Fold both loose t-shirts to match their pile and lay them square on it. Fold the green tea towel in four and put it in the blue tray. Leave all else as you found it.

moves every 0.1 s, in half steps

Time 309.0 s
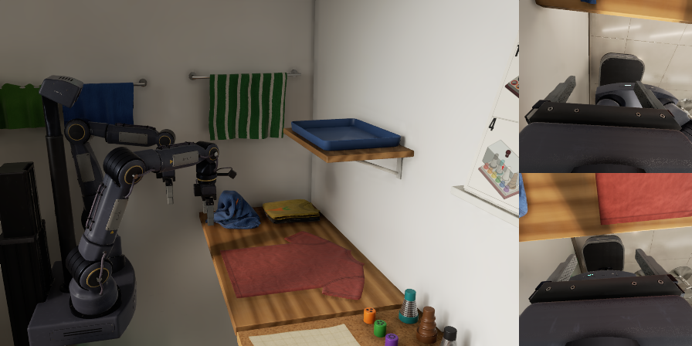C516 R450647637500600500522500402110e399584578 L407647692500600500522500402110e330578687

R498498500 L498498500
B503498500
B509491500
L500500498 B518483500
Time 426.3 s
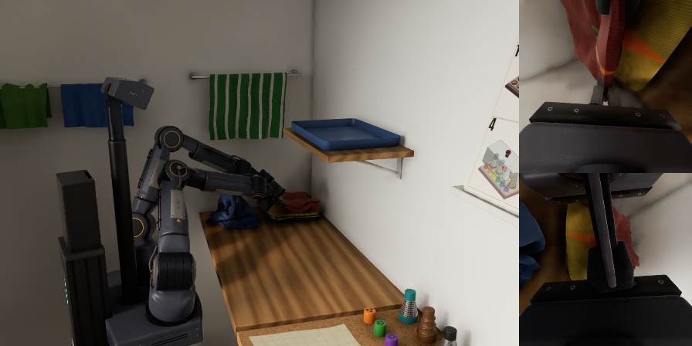C516 R516659711542551575565425515007e422609636 L510659739556561556435574485007e411586683

R494508495500500502500 L494506495
R491512493 L491512493500500502500
R489516493500500502500 L489514493
R484518494500500502500 L484518494500500504500
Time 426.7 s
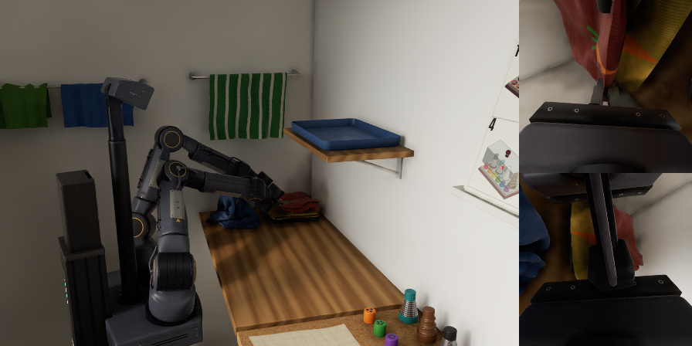C516 R514661711541552575566426515007e421609636 L508661738556561556434574485007e411586682

R484518494500500504500 L484520494
R485516492 L484518494
R487516493500500502500 L485516492500500504500
R488514495500500502500 L488512495
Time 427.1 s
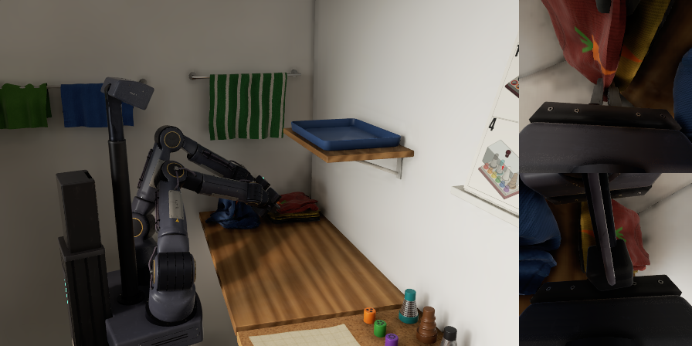C516 R511665710540552575567427515007e419609636 L505665737555563556433572485007e412585682

R490512497 L490510497
hold
R494508497
L496504498
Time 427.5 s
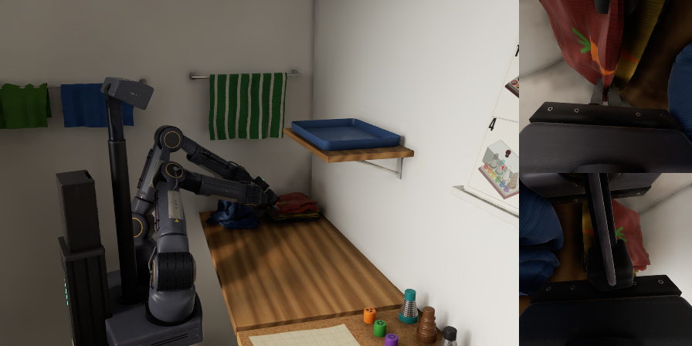C516 R511666710541552575567427514007e419610636 L504666737555562556433573485007e412585681

hold
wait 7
R494504497497498506500 L496502498
R494502497 L496498498500500504500
R494498497497500506500 L494496497499498506500
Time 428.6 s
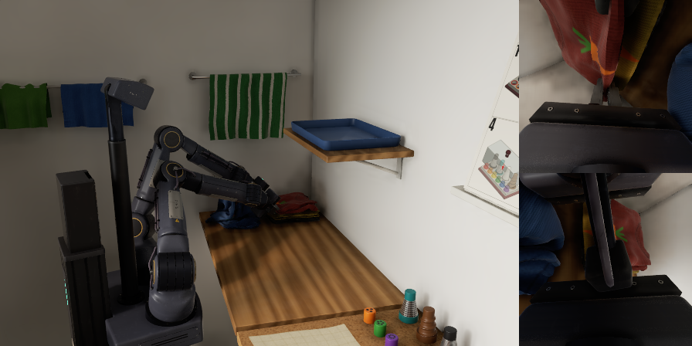C516 R511666710540553575567428515007e419609636 L504666737555562556433572485007e411585681

R492496495497500506500 L492494497497498506500
R490498495497498506500 L492496497499500506500
R490500497497498506500 L492498497500500504500
R490500497497500506500 L492500495500500504500
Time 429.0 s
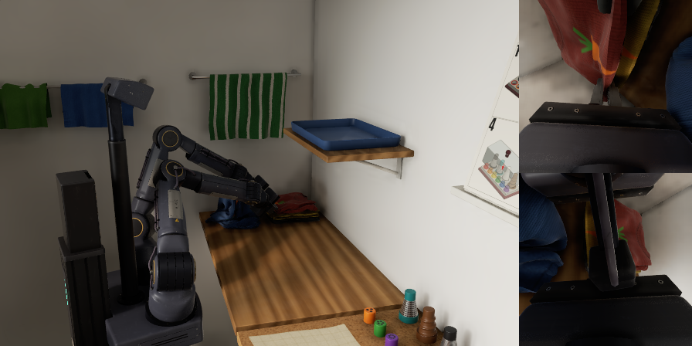C516 R509665709538555575569430516007e419608635 L503665737552565555430570484007e410585683

R488500497 L490500495
R490502495 L490500497
R492504495500500504500 L492502497500500502500
hold
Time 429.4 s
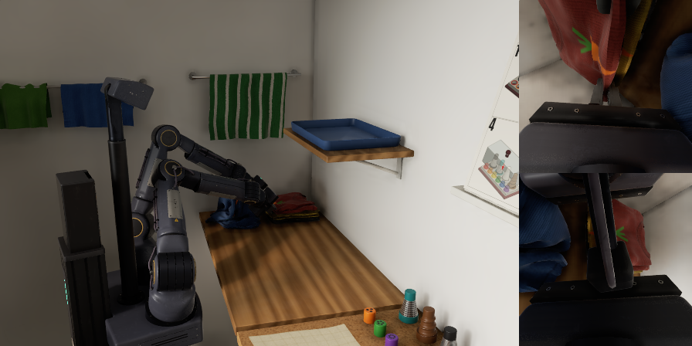C516 R508665709537556574571431516007e418608634 L501665737552565555430569484007e409585683

hold
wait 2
R502500498 L502498498
R506498499500498502503 L506494501500500502510
R512494501 L512492501500500504503
